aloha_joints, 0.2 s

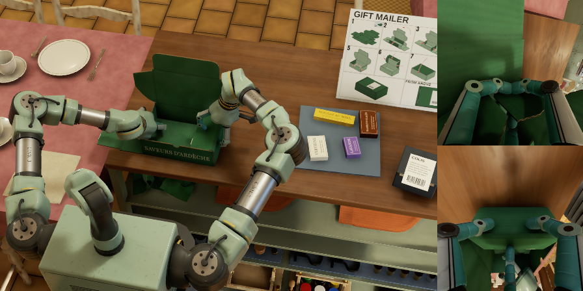R joints 104 25 -110 74 -87 84 49, 595 -117 67, 1 25 -97, -85 51 12, 62, tips 0 -38 139, 33 19 139, -36 20 140. L joints 101 26 -118 105 -152 71 105, 627 109 14, 65 -3 -76, 67 48 56, 0, tips 0 8 132, 5 0 132, -11 -3 132. Torso joints 294. Base. Camera -580 -411 1555, 60 15 -79, 21 -98 -3
[1.757, 0.459, -2.055, 1.826, -2.645, 1.240, 1.836, 0.00, 0.000, 0.008, 0.132, 0.005, 0.000, 0.132, -0.011, -0.003, 0.132, 1.820, 0.444, -1.918, 1.284, -1.523, 1.463, 0.859, 0.43, 0.000, -0.038, 0.139, 0.033, 0.019, 0.139, -0.036, 0.020, 0.140, 0.294, 0.000, 0.000, 0.000]

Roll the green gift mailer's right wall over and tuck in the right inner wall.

[1.726, 0.465, -2.061, 1.831, -2.708, 1.227, 1.875, 0.05, 0.000, -0.006, 0.121, -0.014, 0.008, 0.113, 0.011, 0.006, 0.113, 1.826, 0.448, -1.950, 1.375, -1.629, 1.360, 0.991, 0.36, 0.000, -0.034, 0.136, 0.028, 0.017, 0.133, -0.029, 0.016, 0.134, 0.293, 0.000, 0.000, 0.000]
